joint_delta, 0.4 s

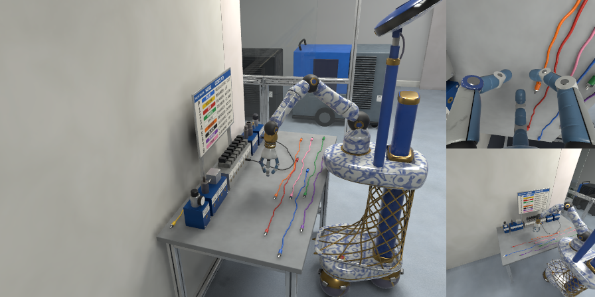R joints -6 46 41 96 -36 47 -98, 481 300 920, 5 8 -100, -93 36 -1, 33, tips 0 -24 147, 21 12 147, -22 12 146. Torso joints 571. Base. Camera 19 1930 1928, 36 -82 -45, -93 -37 -7

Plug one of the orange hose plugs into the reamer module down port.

R411555516446464560431501t500500500i500500500m500500500 B500500500
